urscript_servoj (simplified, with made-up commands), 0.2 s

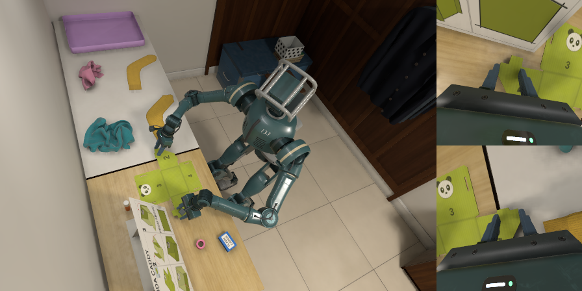R joints 47 41 -42 102 -132 87 50, 551 -227 38, 44 9 -89, -14 -98 -16, 41. L joints 65 33 -62 86 -120 76 40, 601 144 38, 39 -20 -90, -14 -98 16, 41. Torso joints 285. Base. Camera 866 494 1300, -42 -39 -82, -84 52 18
right: servoj([0.8246, 0.7203, -0.7281, 1.7858, -2.3015, 1.5250, 0.8771])
right: rq_move(161)
left: servoj([1.1370, 0.5763, -1.0896, 1.4926, -2.0954, 1.3279, 0.6894])
left: rq_move(161)
set_torso([0.285])
set_base([0.000, 0.000, 0.0000])

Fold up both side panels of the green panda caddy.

right: servoj([0.8633, 0.7086, -0.6941, 1.7971, -2.2402, 1.5561, 0.8877])
right: rq_move(162)
left: servoj([1.1674, 0.5696, -1.0533, 1.5015, -2.0371, 1.3533, 0.6957])
left: rq_move(162)
set_base([0.000, 0.000, 0.0003])
